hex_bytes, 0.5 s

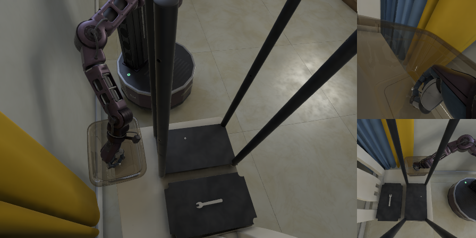R -167 765 236, 22 96 -15, -71 6 -70, 0, tips 15 33 90, 16 44 92, 5 37 56, -8 35 50, -18 33 46. Camera 1234, 7 86 50, 100 -8 0

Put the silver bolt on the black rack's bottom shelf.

8277E76FF7D77FA7CCFFF800800800800800800800800800800800800800800800
